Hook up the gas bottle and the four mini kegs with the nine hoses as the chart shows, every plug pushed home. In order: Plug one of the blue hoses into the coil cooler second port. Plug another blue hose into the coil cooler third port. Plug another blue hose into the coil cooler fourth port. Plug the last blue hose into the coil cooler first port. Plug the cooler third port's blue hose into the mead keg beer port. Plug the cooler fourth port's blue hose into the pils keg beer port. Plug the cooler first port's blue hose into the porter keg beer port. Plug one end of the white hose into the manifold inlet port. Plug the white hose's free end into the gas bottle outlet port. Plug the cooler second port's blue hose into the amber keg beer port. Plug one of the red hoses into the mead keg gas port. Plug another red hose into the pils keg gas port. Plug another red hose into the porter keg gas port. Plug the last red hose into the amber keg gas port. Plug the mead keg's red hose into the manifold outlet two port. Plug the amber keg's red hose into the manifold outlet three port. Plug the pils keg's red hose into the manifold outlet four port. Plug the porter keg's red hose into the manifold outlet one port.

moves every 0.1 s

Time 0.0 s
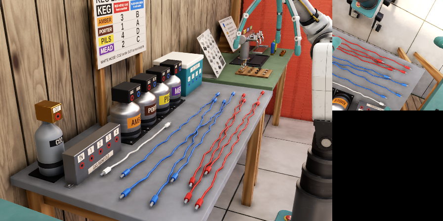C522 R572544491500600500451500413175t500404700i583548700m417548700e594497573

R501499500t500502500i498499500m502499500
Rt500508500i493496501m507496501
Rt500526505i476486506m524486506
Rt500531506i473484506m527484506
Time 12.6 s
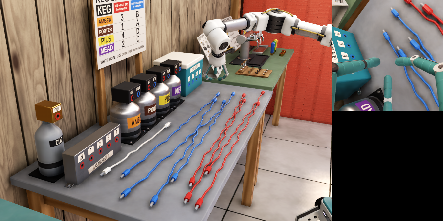C522 R559619661507574566494567426031t500478700i519511700m481511700e627548664

R501528499e491536508
R501525499500500499500e492535509
R501525499e491536509
R501527499e491537510
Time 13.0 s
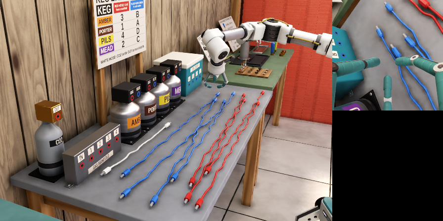C522 R559628661507575566494567426031t500478700i519511700m481511700e624560667

R501527499e491533510
R502525499501500501500e492528509
R502519499e493522508
R503511499e494517508
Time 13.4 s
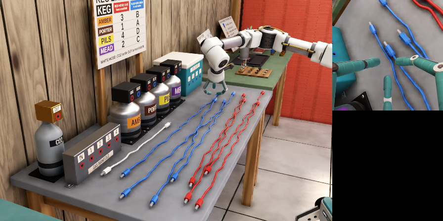C522 R559637661506574567494567426031t500478700i519511700m481511700e622569671

R503503499500500501500
R502499499
hold
hold
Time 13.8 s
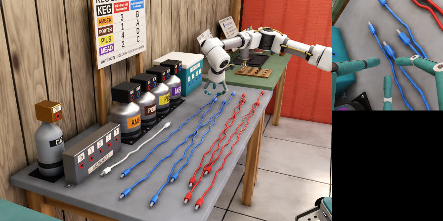C522 R559636661506574567493567426031t500478700i519511700m481511700e621571672

hold
Ri496498500m504498500
Ri492495500m508495500
hold
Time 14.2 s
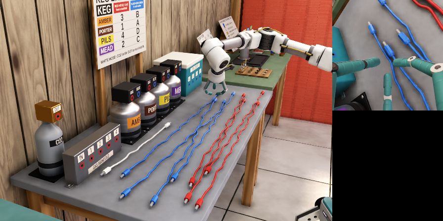C522 R559637661506574567493567426022t500478700i513508700m487508700e621571672

hold
hold
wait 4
R503511510500501500500e503500504
R504523521e506498508
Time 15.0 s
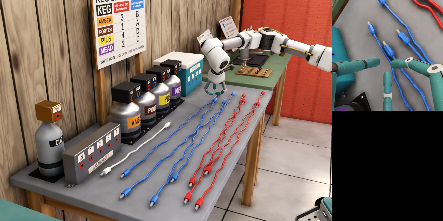C522 R559638662506574567493567426019t500478700i511506700m489506700e621571673

R505532527e507499510
R505534525500501500500e505504509
R504530517
R503523510
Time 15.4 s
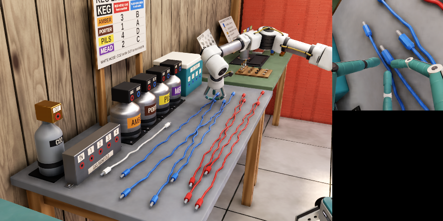C522 R561649670507574567493567426019t500478700i511506700m489506700e623571676

R502516504
R501509501
R501504499
R501501499
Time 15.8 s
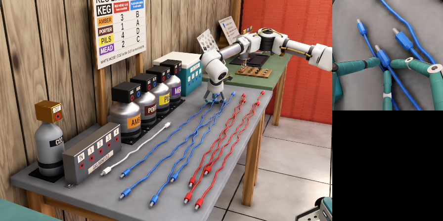C522 R561653671507574567492567426018t500478700i511506700m489505699e623573676

hold
hold
hold
Ri482490491m518491491
hold
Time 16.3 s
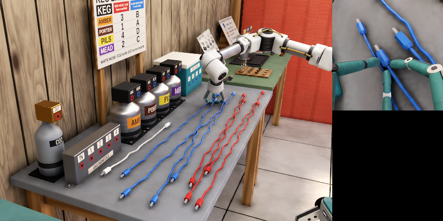C522 R561653671507574567492567426013t500478700i508504698m492503698e623573676

hold
hold
Rt500501500
Rt500502500
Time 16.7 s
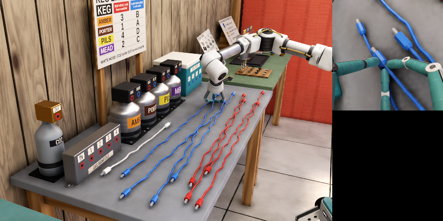C522 R561653671507574567492567426013t500477700i508500697m492499696e623573676

Rt500502499
Rt500503499
hold
hold
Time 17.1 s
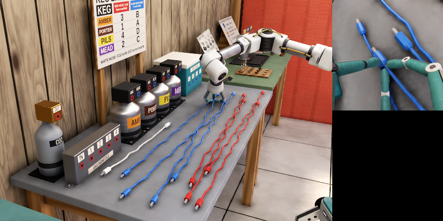C522 R561653671507574567492567426012t500478699i508500697m492499696e623573676

R502492500500499500500
R502485502500496500500t500501500
R503477505501491500500t500500501
R504474508502485500500
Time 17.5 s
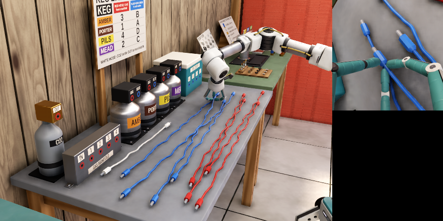C522 R561650672504574567495567426012t500478700i508500697m492499696e625571678

R506473513502481500500t500499500
R507474517503478500500
R507476521503477500500t500500499
R507478524503476501500
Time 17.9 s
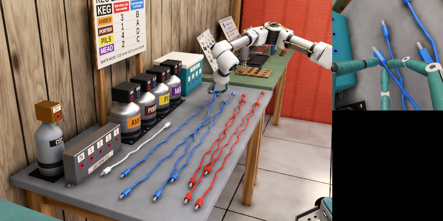C522 R561642677488572568512569429013t500477700i508500697m492499696e634566687

R506481526503476501500t500501499
R506483528502476501500
R506486530502476501500t500502500
R505488531502476501500t500502501i485496494e552510537
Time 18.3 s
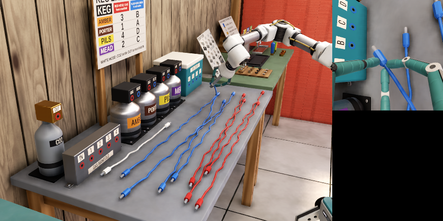C522 R562636686469571564530571436012t500478699i508500697m492499696e649566699

R505492532503476501500e556516536
R503495532503476502500t500502501e557522534
R502500533502476502500t500501500e557530532
R500503533502476502500e558533527
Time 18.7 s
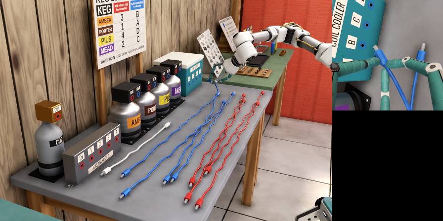C522 R561635697452568555545573449012t500478700i508500697m492499696e667572711

R498507531502476502500t500500499
R496512528502476503500t500500498
R494515523502478503500t500500498
R495515518502481503500m515497494
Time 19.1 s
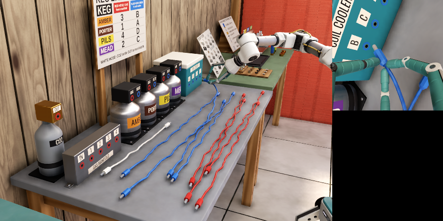C522 R559638706437566541555575464013t500478698i508499696m492499696e684583717

R495514511501486502500
R495512507501490502500t500501502
R496507503t500501503
R499503501t500501503
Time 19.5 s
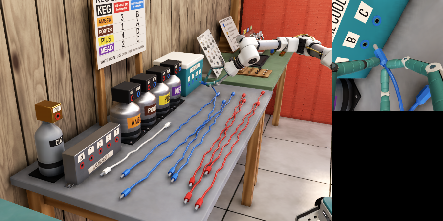C522 R557643709431565533558576472012t500478700i508499696m492499696e689588719

hold
Rt500501499i474494488
Rt500501497i471497487
Rt500501495i469500487
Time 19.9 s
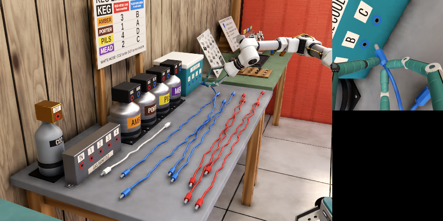C522 R556643709431564533558577473012t500478700i507499696m491499696e690588719

Rt500501495i469502486
Rt500500497
Rt500499501
Rt500499503
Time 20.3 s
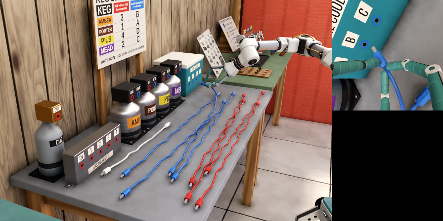C522 R556643709431564533558577473012t500478696i504501696m489501696e690588719

Rt500500503
Rt500500502i471500487
hold
hold
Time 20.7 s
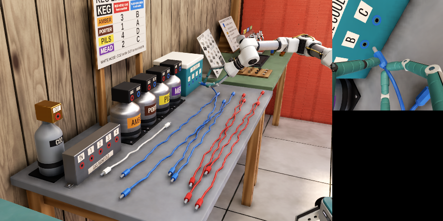C522 R556643709431564533558577473013t500478699i504502696m489501696e690588719

R499498502499494498500
R496496505499489497500
R494495507498485496500
R494494508498484496500
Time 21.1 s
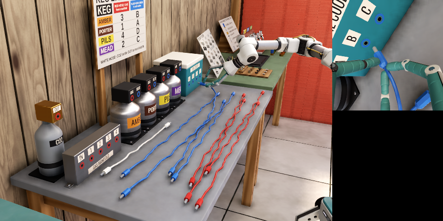C522 R555643710430567526563574477013t500478699i504502696m488501696e691589719

R493494508498483496500
R493494508499484496500
R492495506500488497500
R492496504500493499500
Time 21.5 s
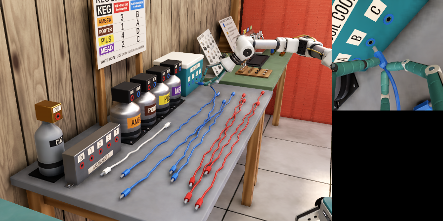C522 R553642712430571512570571488013t500478699i504502696m488501696e691589719

hold
R498498500
hold
hold
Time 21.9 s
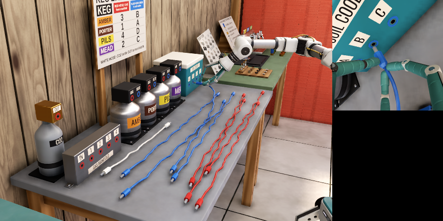C522 R551642712430571510570571489013t500478699i504502696m488501696e690589719

hold
R501498501
R500497502
R499497503
R497497503
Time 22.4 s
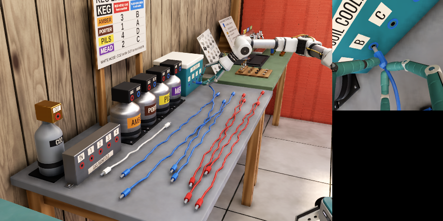C522 R550642713430571510570571489013t500478699i504502696m488501696e690589719

R495497502
R494497502
R495497501
hold
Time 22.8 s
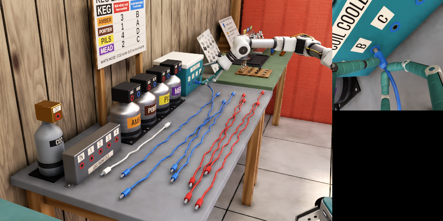C522 R549641714430571510570571489013t500478699i503503696m488502696e689588719

Ri471499486
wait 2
R497498500501504505500
R493498501502509509500
R491499501503512513500
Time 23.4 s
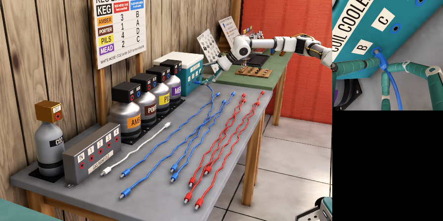C522 R548641715428568514567573487015t500478699i502505696m487504696e689588719

R488498502504513515500
R486498502504513515500
R483496504504512515500
R481496505504509511500m524490491
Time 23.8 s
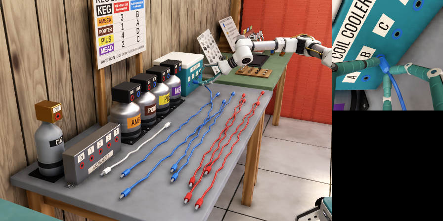C522 R545640716422556527553583482020t500478699i500511696m485509697e688588718

R482496506i474491487
R483497506
R485497505501501503500
R492500502
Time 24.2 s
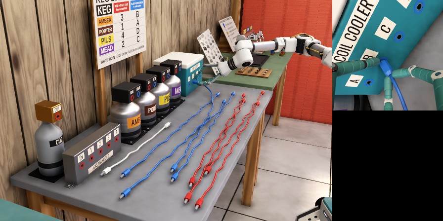C522 R544640717421552531549585481027t500478699i498516693m483512697e686587718

R500502498
R504503496
R507502495
R505500496m526491491
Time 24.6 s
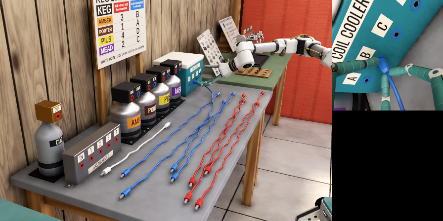C522 R545641716420551531548586482019t500478699i498509693m484504697e688589719

R503499496i476494490m526494491
Ri476496490m527496491
Ri476495489m526494490
R501498497m526494490
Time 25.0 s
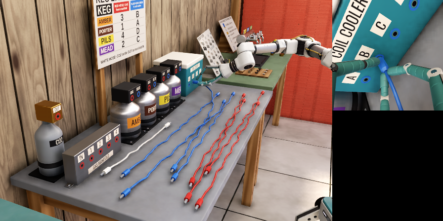C522 R546641716420551531547586482018t500478699i498507693m484502697e689589719

hold
hold
hold
Rt500501500i523505507m497509502
Ri528505508m496510503
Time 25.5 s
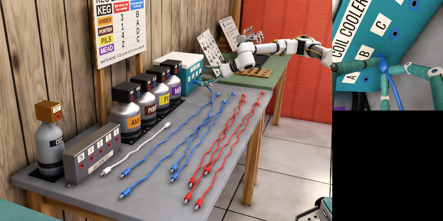C522 R546641715420550531547586482020t500478699i508509697m485506698e689589719

Ri530506507m496512503
Ri507502501m498503501
R502498498499501499500i495500499m500499500
R502497497499501498500i492498499m501497499
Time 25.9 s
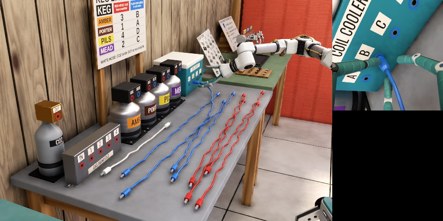C522 R546641715420551532547586481033t500479699i522512700m481512700e689589719

R503496496499502497500
R503496496499503497500
R503495495499503497500
R503495495498503497500
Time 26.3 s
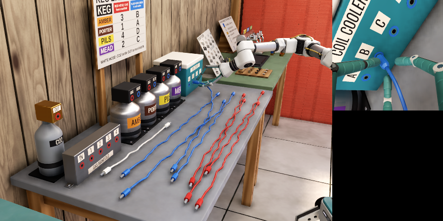C522 R547641714423554533550584479030t500479699i519510700m482511699e688588718

R503495495498503497500
hold
hold
hold
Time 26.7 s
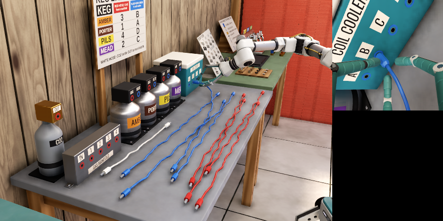C522 R548640713425556534551583476030t500479699i519510700m482511699e686587718

hold
Ri484491498m516491498
Ri476487491m523487492
Ri478488491m521488491
hold
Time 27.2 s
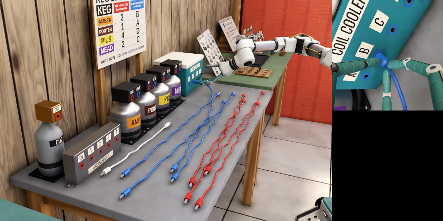C522 R548641713425557534551582476012t500479699i507502697m492502697e686587718

hold
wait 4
R497499501501500501500
R495500502502500502500
R493500503502500503500m515494494
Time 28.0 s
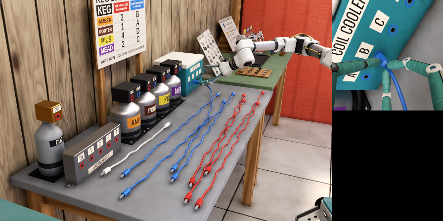C522 R547641713424556534551583477012t500479699i507502696m492502696e686587718

R491499504502500504500
R487498506502500504500e489495498
R483497508502500504500e487492497
R482497509i481490491
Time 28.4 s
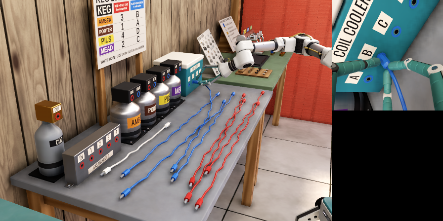C522 R545640714423553535548585478013t500479699i507505696m492505696e684586718

R485497507i479487490
R486497506501500502500m521486489
R487498505m522485490
R494500502
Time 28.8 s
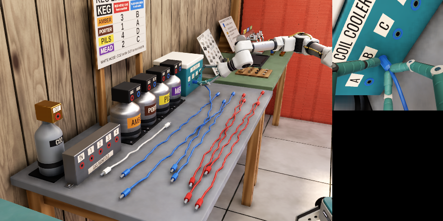C522 R544640715422552536547585478015t500479699i506508694m492506695e684585718

R501502498
R506503496
R509502495
R507500496
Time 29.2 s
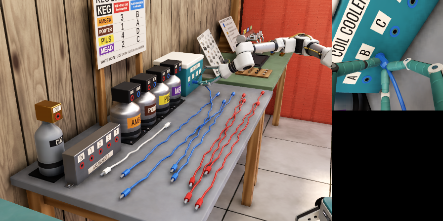C522 R546642714422551536546586479011t500479699i506501694m492499695e686587718

hold
hold
hold
hold
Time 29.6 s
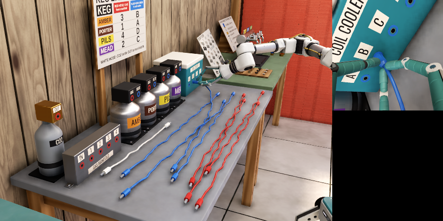C522 R546642714422551536546586479011t500479699i505498694m492497696e686587718

R502498498t500501500i514513506m490515504
R503497498t500500501i517516507m487519505
R504498497t500499500i519516506m486519504
R505497497i506504501m495504501
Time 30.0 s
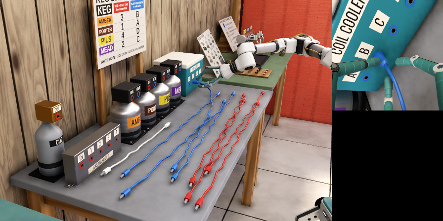C522 R547641714421551536546586479035t500478700i521514701m480515700e687587718

R508493495500501500500t500500499i498498499m501497499
R511488493500502500500i496496499m503495499
R512486490499508498500
R511486488498514497500
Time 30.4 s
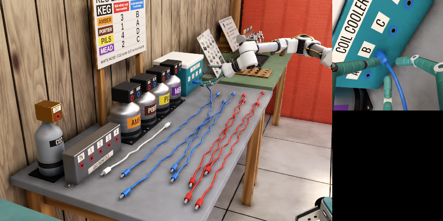C522 R550639712423551538546586477031t500479699i519511700m481511699e688588718

R510486485498519496500
R510486483498522496500e459475489
R511487482497524496500e455471486
R510489481497524496500
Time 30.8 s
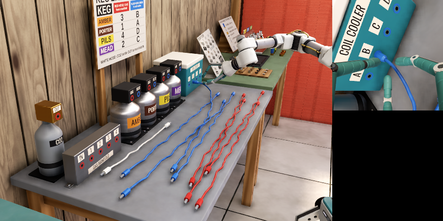C522 R554636708435556552543583465031t500479699i519511700m481511699e677580716

R509490480496525496500
R509492479496524495500
R508493478496524496500
R507495478496524496500
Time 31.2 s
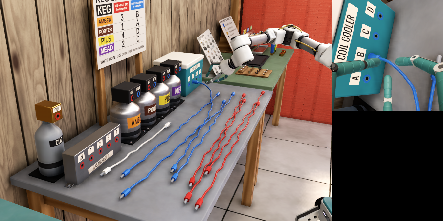C522 R558634703454561565535579450031t500479699i519511700m481511699e661572708

R506497478496525497500
R505499478495525497500e457489470
R505500478495524498500
R504501478495524498500
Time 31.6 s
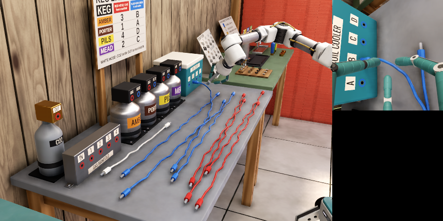C522 R560634696476566571521575438031t500479699i519511700m481511699e647568699

R504502479495524499500
R503504480495524499500
R503506481495524499500e471501473
R503507482495523500500e474497473
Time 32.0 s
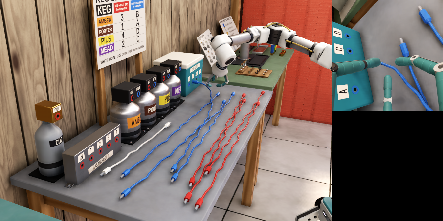C522 R563636690496570571504571430031t500479699i519511700m481511699e637568690

R502508484495521500500e478498476
R502508487496518501500e483500481
R502509492496514500500e486502485
R502509495498510500500e491500489
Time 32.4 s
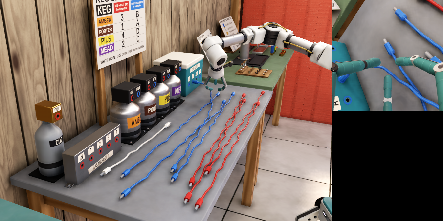C522 R564639685511574567488568427031t500479699i519511700m481511699e631567683

Re494501493
hold
hold
hold
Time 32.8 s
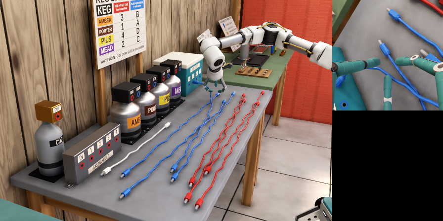C522 R564641685515574565485567427031t500479699i519511700m481511699e629566682

hold
R504508512500501501500
R507516524
R509523531
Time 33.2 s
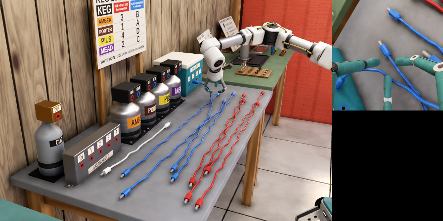C522 R565643688515574565484567427031t500479699i519511700m481511699e631567684

R508524528499501501500
R506522518
R504519510
R502514504
